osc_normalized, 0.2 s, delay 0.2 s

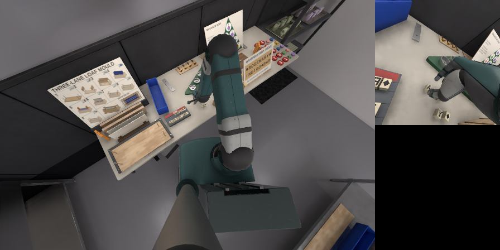R 543 89 52, 0 4 -100, 100 10 0, 15, tips 15 25 124, 16 68 125, 6 44 74. Base. Head -3 68. Camera -3 170 893, 37 -2 -93, -5 -100 0

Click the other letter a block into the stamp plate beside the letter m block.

[0.000, 0.000, -0.057, 0.000, 0.000, 0.000, 0.97, -0.001, -0.001, 0.000, 0.000, -0.007, -0.001, 0.000, 0.000, 0.000, 0.000, 0.000, 0.000, 0.000, 0.000]
